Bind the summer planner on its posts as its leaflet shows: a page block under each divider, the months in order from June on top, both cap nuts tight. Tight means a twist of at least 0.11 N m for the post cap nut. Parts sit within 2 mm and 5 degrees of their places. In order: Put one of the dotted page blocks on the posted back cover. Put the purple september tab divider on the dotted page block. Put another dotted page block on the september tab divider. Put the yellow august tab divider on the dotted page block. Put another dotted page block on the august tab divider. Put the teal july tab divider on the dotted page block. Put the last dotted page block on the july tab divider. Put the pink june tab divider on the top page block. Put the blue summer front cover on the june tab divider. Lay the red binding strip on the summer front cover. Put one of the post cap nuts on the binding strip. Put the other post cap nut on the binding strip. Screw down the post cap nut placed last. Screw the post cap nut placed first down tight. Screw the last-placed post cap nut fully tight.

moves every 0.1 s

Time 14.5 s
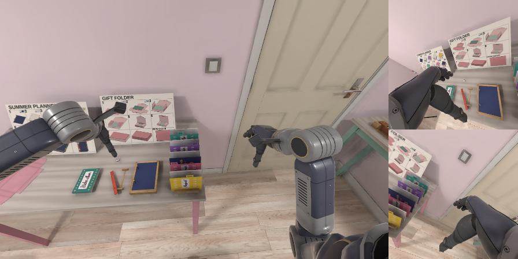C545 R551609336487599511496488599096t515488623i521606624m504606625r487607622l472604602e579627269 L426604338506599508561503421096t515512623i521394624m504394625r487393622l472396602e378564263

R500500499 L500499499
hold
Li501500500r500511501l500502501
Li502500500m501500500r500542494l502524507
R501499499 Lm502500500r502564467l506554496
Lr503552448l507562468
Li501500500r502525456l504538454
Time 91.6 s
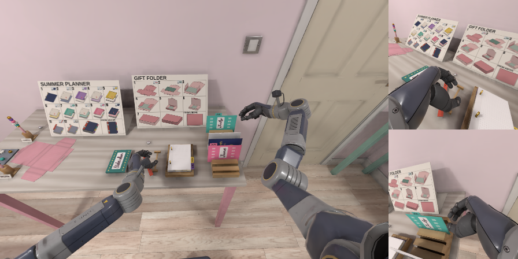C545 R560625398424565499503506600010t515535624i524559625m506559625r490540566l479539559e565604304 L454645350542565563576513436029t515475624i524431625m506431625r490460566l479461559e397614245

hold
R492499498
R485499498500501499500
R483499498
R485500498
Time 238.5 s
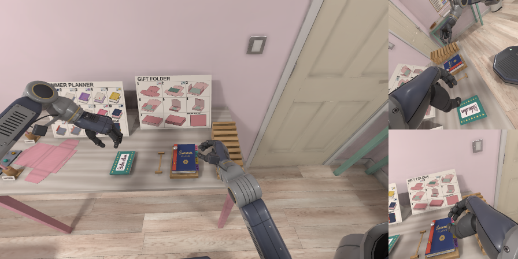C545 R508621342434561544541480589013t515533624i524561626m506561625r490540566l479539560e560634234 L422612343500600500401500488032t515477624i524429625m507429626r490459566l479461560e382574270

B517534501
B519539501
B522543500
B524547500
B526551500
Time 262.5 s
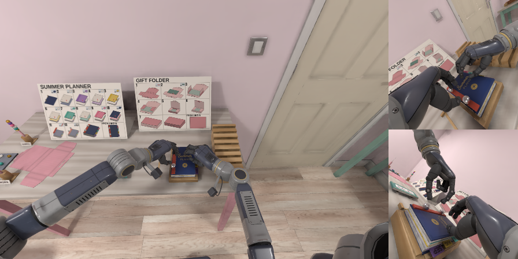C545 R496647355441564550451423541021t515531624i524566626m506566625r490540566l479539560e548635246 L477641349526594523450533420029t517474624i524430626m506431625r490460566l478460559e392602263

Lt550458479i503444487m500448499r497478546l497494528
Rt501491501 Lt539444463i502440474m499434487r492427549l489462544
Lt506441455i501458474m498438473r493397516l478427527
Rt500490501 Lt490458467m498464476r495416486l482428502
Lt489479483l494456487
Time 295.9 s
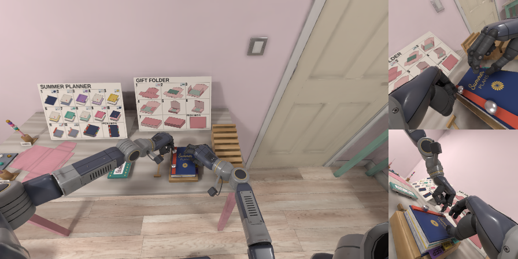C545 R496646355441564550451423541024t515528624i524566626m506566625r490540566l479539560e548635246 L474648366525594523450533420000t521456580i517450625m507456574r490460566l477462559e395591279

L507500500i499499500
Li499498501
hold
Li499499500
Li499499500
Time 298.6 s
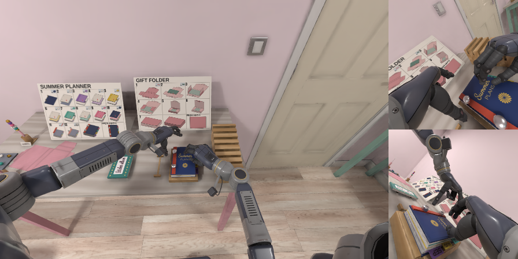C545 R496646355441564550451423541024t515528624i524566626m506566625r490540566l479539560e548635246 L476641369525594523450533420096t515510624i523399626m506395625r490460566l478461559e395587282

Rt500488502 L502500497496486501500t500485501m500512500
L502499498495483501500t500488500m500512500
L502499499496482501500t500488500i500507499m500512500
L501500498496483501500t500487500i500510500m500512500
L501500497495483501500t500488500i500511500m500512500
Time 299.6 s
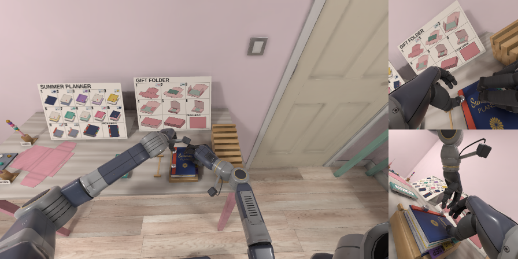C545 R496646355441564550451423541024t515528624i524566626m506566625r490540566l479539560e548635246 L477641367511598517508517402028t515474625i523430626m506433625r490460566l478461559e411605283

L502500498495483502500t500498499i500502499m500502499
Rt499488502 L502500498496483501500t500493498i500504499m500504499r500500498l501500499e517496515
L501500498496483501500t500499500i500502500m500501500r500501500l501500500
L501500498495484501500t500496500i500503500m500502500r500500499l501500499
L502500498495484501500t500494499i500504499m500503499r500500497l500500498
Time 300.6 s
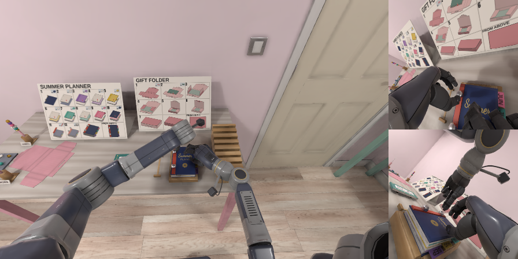C545 R496646355441564550451423541023t515528624i524566626m506566625r490540566l479539560e548635246 L477643364501600502567501425022t515472624i523434625m506435625r490460566l478461560e432602296

L500508499497490501500e511496505
Rt499487501 L500510499
L500510499
L500506499500500500500
hold
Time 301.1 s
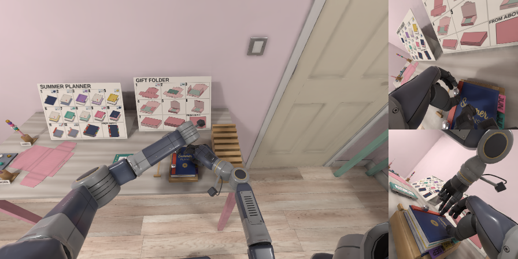C545 R496646355441564550451423541024t515528624i524566626m506566625r490540566l479539560e548635245 L477647364500600500573500432022t515472624i523434625m506435625r490460566l478461560e435602297

hold
L500501499t500497500i500504500m500503500
L499502499t500496500m500504500
Li500505500m500504500
L500500500t500501500i500505500m500504500
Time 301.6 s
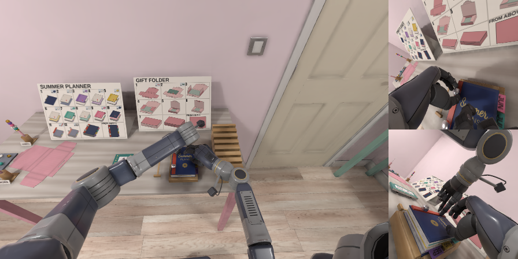C545 R496646355441564550451423541024t515528624i524566626m506566625r490540566l479539560e548635246 L477648364500600500573500432016t515469624i523438625m506439625r490460566l478461560e435603297

Lt499500500i501500500m501500500
L500500499501505500500t500495499i500501499m500501499r500500499l501500499
Rt499488502 L500501499500524500500t501489497i499503498m500503498r500500497l501500497
L499500500500543499500t501486496i499505498m499505498e460504484
L499500499500552499500r500500497l501500497
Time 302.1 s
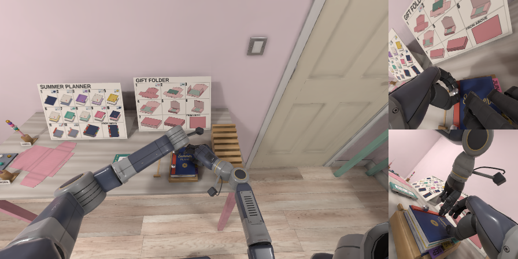C545 R495646355441563550451423541024t515528624i524566626m506566625r490540566l479539560e548635246 L477648364500600500536499407012t517467624i523440625m506441624r490460563l479461557e426604293

L499500499500554500500i499506499r500500497l501500498e457497481
L499500500500550500500t498489497m500504499l500500498
L500500500500547499500t497490497i499507498r500500497l500500498
Rt499487502 L500501500500544499500t496490497l500500498e479486496
L500501499500542499500r500499497l500499498
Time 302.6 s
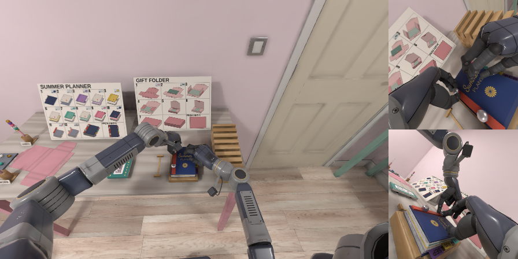C545 R496646355441564550451423541024t515528624i524566626m506566625r490540566l479539560e548635246 L477648364500600499456499410010t517466624i524440625m505441624r490460560l479461554e409600287

L500500499500540500500e494485507
L500500500500540500500
Rt499487501 L500500500500540499500t496490497i499506498r500499498l500499498
L500500500500541499500e519492517
L500500500500545500500t496491497i499506498m501503498
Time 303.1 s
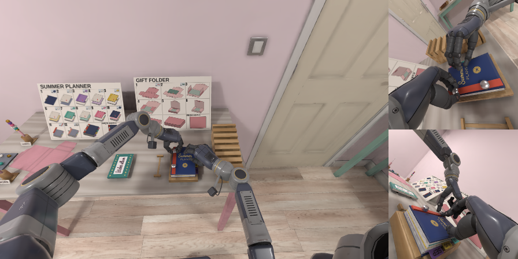C545 R496646355441564550451423541024t515528624i524566626m506566625r490540566l479539560e548635246 L477648364499600499403499474010t517466624i524439625m505441624r490459557l478459551e412594293

L501500500500545500500t495491497r499498499l500499499
L501499499500528499500t495493498m501502499
L501499498500510499500t494495498i499505498m500501499
Lt495493497m500502499
Lt496491497i499506498
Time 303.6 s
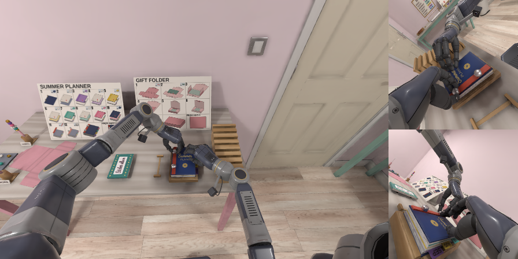C545 R496646355441564550451423541024t515528624i524566626m506566625r490540566l479539560e548635245 L477648364501600499400501508011t515467623i524440625m506441624r490457556l478458551e422590300

Lt498493498i499504499
L501498499501498501500t499498500i500501500m500501500
L501498499501496500500t500501500i500499500m500499500
Rt498486501 L500498499500493500500t500502500i500498500m500497500
L500498499500487500500t500502500i500497500m500497500e488502494
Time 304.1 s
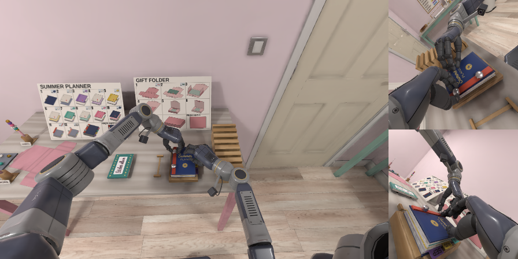C545 R496646355441564550451423541024t515528624i524566626m506566625r490540566l479539560e548635245 L477648364500600499400500499015t515469624i524438625m506439624r490457556l478458551e420591299

L500499499500473501500
L499500499500460501500m500498500r500500501l500500501
L500499499500456500500t500501500i500499500m500498500r500502504l500502504
L501499498500456499500t500501500i500499500r500501503l500501503e487520479
Rt499487502 L502499499501457499500m501498501l501502505e503534478
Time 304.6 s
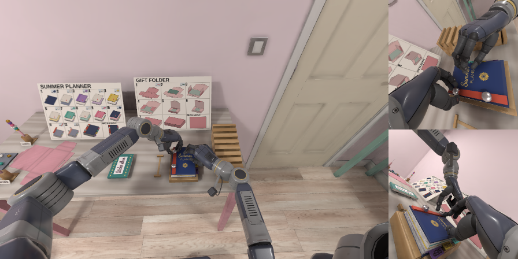C545 R496646355441563550451423541024t514528624i524566626m506566625r490540566l479539560e548635246 L477647364500600499427500432019t515470624i524436625m506436624r490459559l478459554e409597288

L501499500501456500500t500501500r501502504l501500503e512531484
L500500500500455501500l500500503
L501500500500454500500i500499500r500502504l500500502
Rt500487501 L501500500500452500500
L500501499499451501500r499499503l501501502e532504514
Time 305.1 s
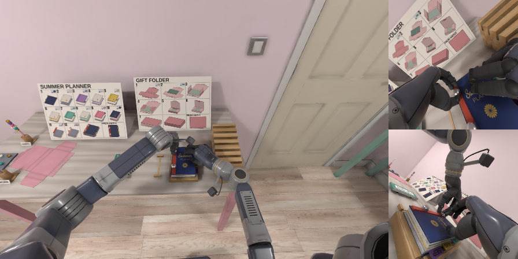C545 R496646355441564550451423541024t515528624i524566626m506566625r490540566l479539560e548635246 L478647364501600500505500400021t514471624i524435625m507435625r490461564l478460558e418609285

L500501499499450501500r500500502l501501502
L500500500499449501500r500499501
L500501499499455501500r500499501e540492521
L500501498499470502500
L500500498500485501500
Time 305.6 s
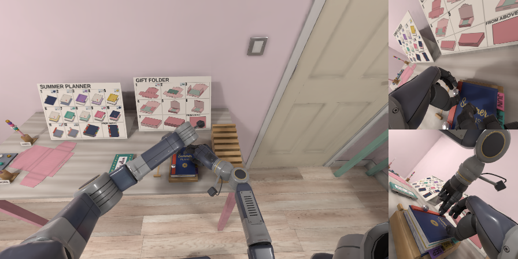C545 R495646355441563550451423541024t515528624i524566626m506566625r490540566l479539560e548635245 L477647364500600501572500430021t514471624i524435625m507435625r490460566l479461560e436607294

Rt499487502
hold
hold
hold
L500501499499500501500t501496500i500504500m500505500
L499502499
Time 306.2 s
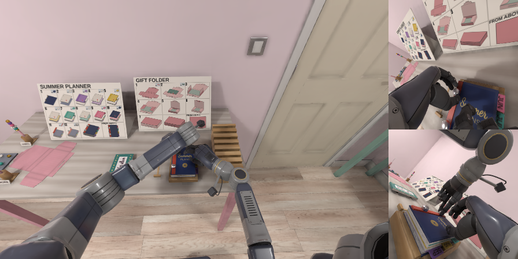C545 R496646355441563550451423541024t515528624i524566626m506566625r490540566l479539560e548635246 L477648364500600500573500432018t515470624i524436625m507437625r490460566l479461560e438607294

L499501500499499500500m500505500
Lt500502500i500504500m500505500
hold
L500501499t500501500i500504500m500501500
L501501499500502500500t501495499i499501500m499502499
L501501499500506500500t502484495i498505498m499507496r500500498l500500498
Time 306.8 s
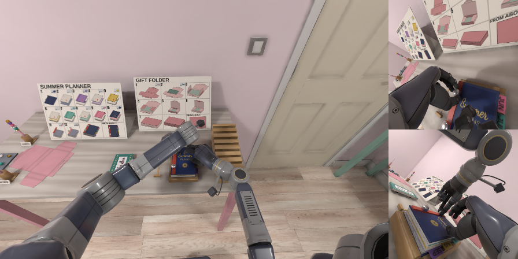C545 R496646355441563550451423541024t515528624i524566626m506566625r490540566l479539560e548635246 L477648364500600500573500432014t515471624i524441625m506442626r490460566l479461560e438606295

L500501499500524500500t503473490i498510495m499513493r500500497
Rt499487501 L500501499500543500500t503469487i498514494m499515492l501500497e463507483
L500500499500551500500r500500497
L500500499500549500500t499471488r500500497l501499497e463502482
L500500499501531500500t497472488m500512494
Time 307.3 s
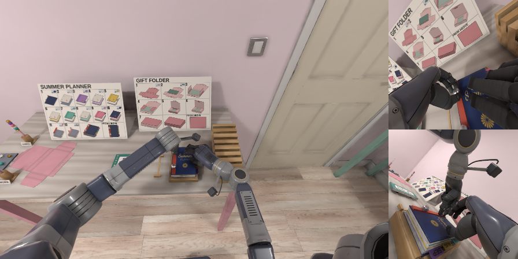C545 R496646355441563550451423541024t515528624i524566626m506566625r490540566l479539560e548635246 L477648364499600499510500401008t520466623i524441625m505445624r490460562l479461556e421609287

Rt499487502 Li497515494r500500497l500500498
Lt495473488m501510495l500500498
Lt494473488r500499497l500500498
L501500500499504500500
L502501499499522500500t493473488i496515494r500499498l500499498
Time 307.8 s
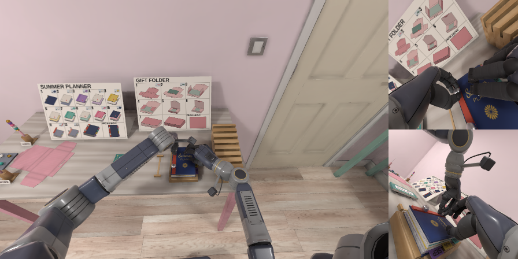C545 R496646355441563550451423541024t515528624i524566626m506566625r490540566l479539560e548635246 L477648364499600500499500400008t520467624i525441625m506446624r490459558l479460553e419609286

L502501499500539499500e478491495
L501500499500530499500t492475489i496514494m499509495r500499498
L501500499500512499500
Lt491476489m500509495r499499499l500499499
hold
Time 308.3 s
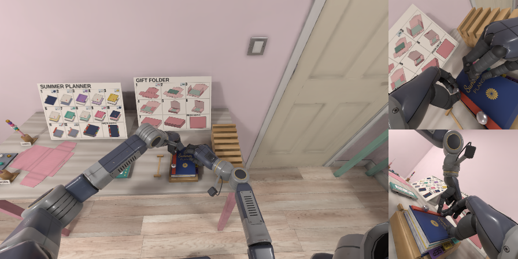C545 R496646355441564550451423541024t515528624i524566626m506566625r490540566l479539560e548635246 L477648364499600500462500408008t520466623i524440625m505446624r490458556l478459551e413606284

Rt500487501 L501501499500502500500t491474488i497516493m501510494r500499500
L502501499500516500500
L502501498500533500500
L502501497500533500500t510477490i496516494m499512494
Rt499488502 L502500496500518500500t511482493
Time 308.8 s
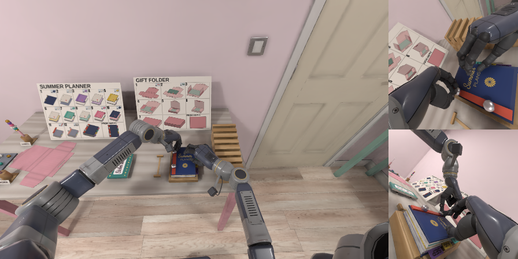C545 R496646355441564550451423541024t516528624i524566626m506566625r490540566l479539560e548635245 L477648365499600501432500426000t508453618i524441624m508447623r490457556l478458551e411603285

L502500495499506500500t510485494
L501501494t508488495i498515495m496513494
Lt508491497i498514496m496512495
Rt498487502 L501501494499500500500t508493498i499513496m496511495l500500501
L501501495499498500500t507503502i499505498m498503497r500501503l501502502
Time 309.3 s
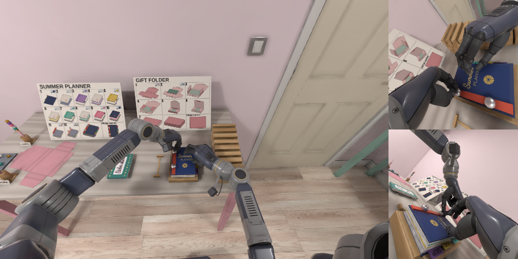C545 R496646355441564550451423541023t516528624i524566626m506566625r490540566l479539560e548635245 L477648365499600502429500430000t508451618i523442626m507447625r490457556l478458551e411602285

L500500495499495500500t505515505i500496499m500492500r500501504l500501504
Rt497487501 L500500494499492500500t504521506i500493500m500489500r500502506l500502505
L501500495499484500500t504523506i500493500m500491500l500501504
L501501496499470500500t507521505
L501500499500460500500t507512502i500498500r500500502l501500502e512509500
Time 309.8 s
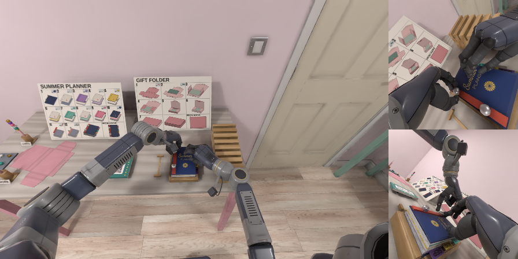C545 R496646355441564550451423541024t514528624i524566626m506566625r490540566l479539560e549635246 L477648364499600500452500412022t513472624i523435625m506435625r490460562l478461556e412605284

L501499500500456500500t503502500r500500502
Rt500487501 L501499501500458500500t500497500i500501500l500500502
L501500500501471501500t499495499r500500502l500500502
L500500500501485501500t499497500
Lt500498500
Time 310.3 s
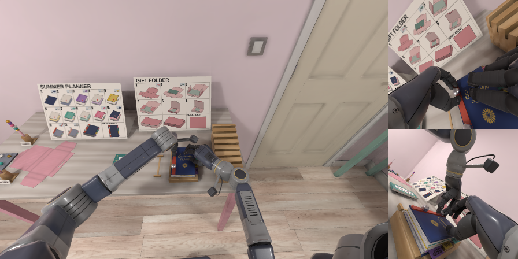C545 R495646355441563550451423541024t515528624i524566626m506566625r490540566l479539560e548635246 L477648364499600500510500401023t515473624i523435625m506435625r490460565l478461559e421609286

hold
hold
Lt500498500i500501500m500501500
Lt500495500i500505500m500505500
hold
Lt500495500i500505500m500505500
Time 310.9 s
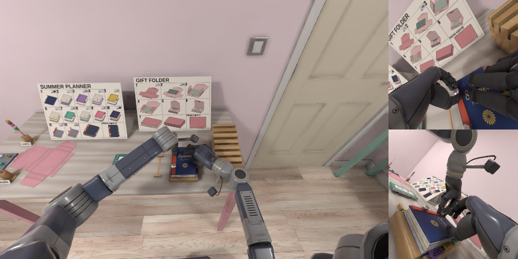C545 R496646355441564550451423541024t515528624i524566626m506566625r490540566l479539560e548635246 L477648364499600500511500401017t515469625i523438625m506438625r490460566l478461559e421609287

L500501500t500500499i500501500m500505500
L500501500500501499500t500492498i500504499m500502499
Lt502480493i499509496m499506496r500500498l501500498e497497501
L500500499500505500500t503471488i498513495m499510494r500500497
L500500500500523501500t504470487i497514494m499512494l501500497
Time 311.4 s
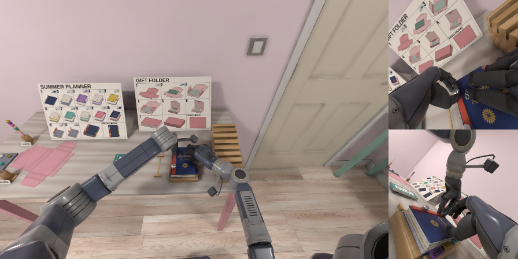C545 R496646355441564550451423541024t515528624i524566626m506566625r490540566l479539560e548635246 L477648364500600500507500400010t515466624i524441625m506442624r490459564l479461558e420608287

Rt500488502 L500500500500540500500t504470486i497514494r500500497
L500500500500545499500t502471487i497515494r500500497l500500498
L501500500500544500500l500500498
L502500500501535500500t496473488i497518493r500500497l500500498e490486506
L502500500501518499500
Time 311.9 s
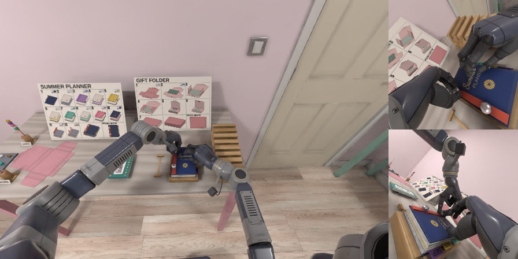C545 R496646355441564550451423541024t515527624i524566626m506566625r490540566l479539560e548635246 L477648364499600500438499422006t524464623i523438625m505446623r491460560l479460555e411603286

L502500499t491474488m501506497r500499497l500499498
hold
Lt489474488l500499498
Lt488476489i498518493m500504497r499499498l500499498
L503501498t487478491i499517494m500503498
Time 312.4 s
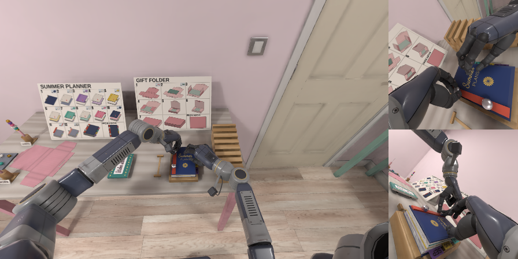C545 R496646355441564550451423541024t515528624i524566626m506566625r490540566l479539560e548635246 L477648364500600500435500424006t524464623i522438625m505446623r490459557l479459552e410602286

L504501498t486479491r499499499l500499499
L504500497t485480491i499516494m501503498r500498499
Rt500489502 Lt486481492i497514495
L504501498i497513495r500499500
Lt491483493
